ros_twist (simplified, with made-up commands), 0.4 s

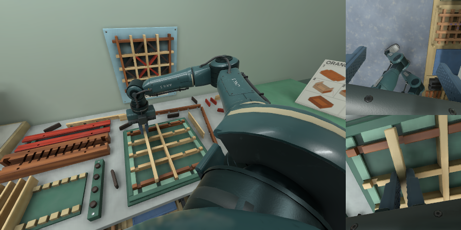R 456 -306 68, 0 0 -100, -51 -86 0, 11. L 309 387 147, 0 0 -100, 72 -69 0, 110. Base. Head -50 38. Camera 85 -66 491, 51 -60 -62, -77 -64 0

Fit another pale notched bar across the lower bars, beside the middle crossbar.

right_twist: {linear: {x: 0.004, y: 0.003, z: -0.012}, angular: {x: 0.00, y: 0.00, z: 0.00}}
right_gripper: {position: 0.000}
left_twist: {linear: {x: 0.000, y: 0.000, z: 0.000}, angular: {x: 0.00, y: 0.00, z: 0.00}}
left_gripper: {position: 0.110}
cmd_vel: {linear: {x: 0.000, y: 0.000}, angular: {z: 0.000}}
head: {pan: 0.00, tilt: 0.00}
